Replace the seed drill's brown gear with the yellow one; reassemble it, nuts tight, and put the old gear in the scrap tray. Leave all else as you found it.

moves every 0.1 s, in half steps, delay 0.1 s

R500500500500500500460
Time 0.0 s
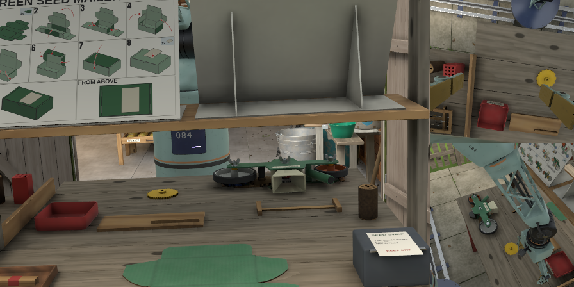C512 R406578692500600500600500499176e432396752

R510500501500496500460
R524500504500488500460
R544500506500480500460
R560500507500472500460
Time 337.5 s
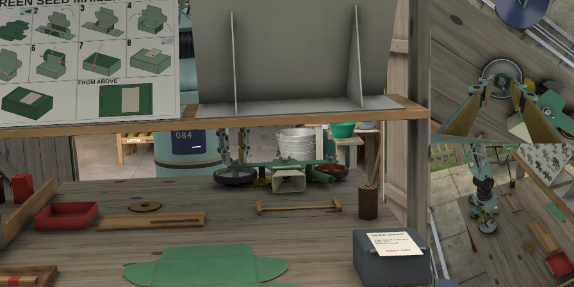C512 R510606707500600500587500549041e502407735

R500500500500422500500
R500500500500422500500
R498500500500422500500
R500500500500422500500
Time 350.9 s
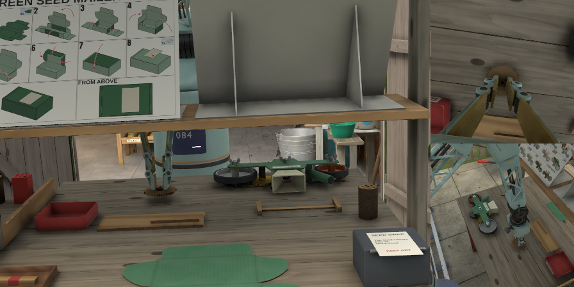C512 R456611674500599489600500498020e459416722

R439472462
R426486453
R420494449
R416500446
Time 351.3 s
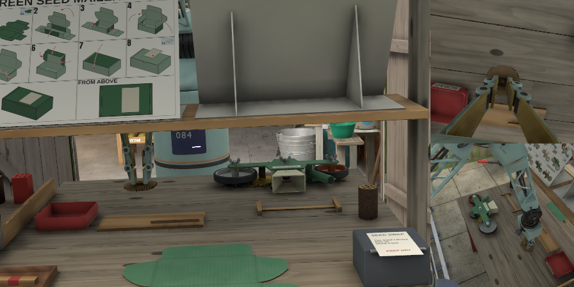C512 R443607665501600490600499498020e452416723

R416502446498500504500
R416500446
R416500446
R418502447
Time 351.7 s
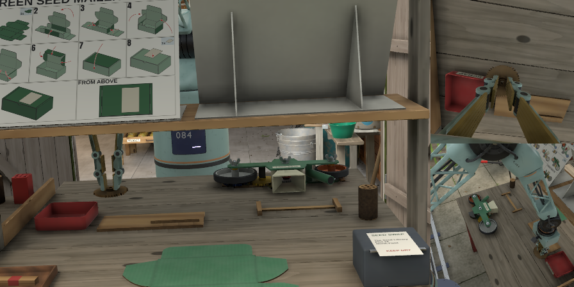C512 R424607653501600491600499499020e440421721

R418502447
R424502453
R433504458
R451504468
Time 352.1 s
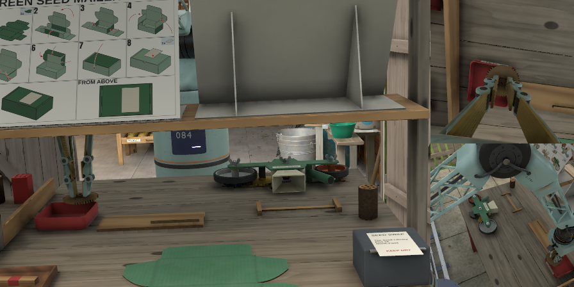C512 R407607642501600491600499498020e430428718

R470506479
R485504489
hold
hold
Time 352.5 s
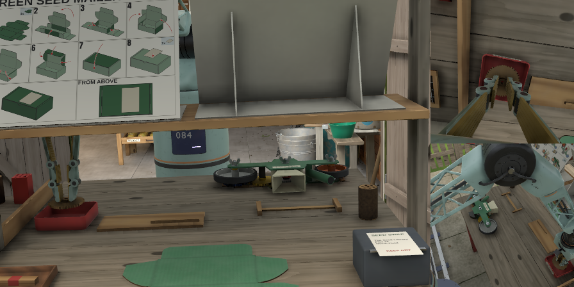C512 R401608638500599490600500498020e426432717

hold
R500500500
hold
R500502500
R500518500
R500534498
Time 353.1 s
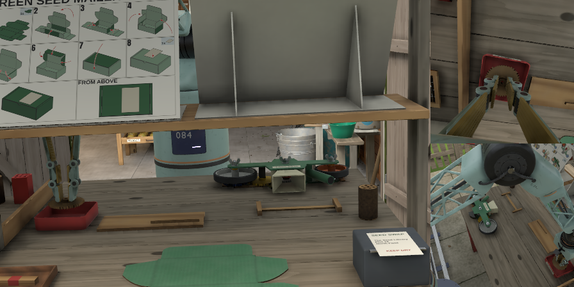C512 R401608638500599490600500498020e426432717

R500544498
R500542500
R500530502
R500518502
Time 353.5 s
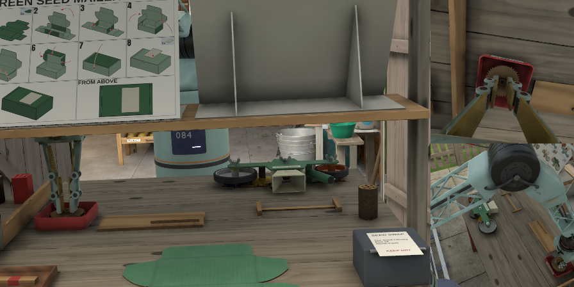C512 R401617638500599490600500498020e425438713

R500506500
hold
hold
hold
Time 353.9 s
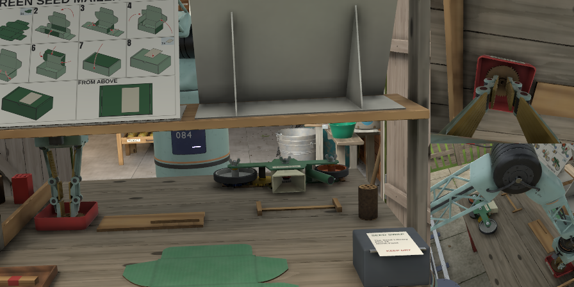C512 R401619638500599490600500498020e424439712

R500502500500500500514
hold
hold
hold
hold
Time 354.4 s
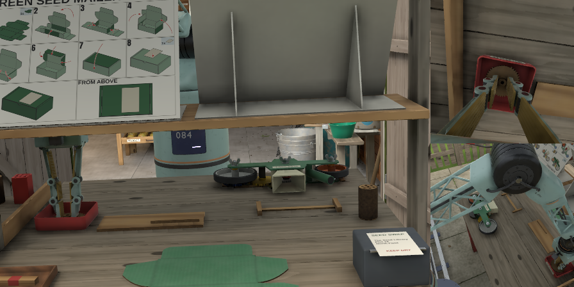C512 R401619638500599490600500498034e424439712

R500500500
R500496500
R500482500
R500466500
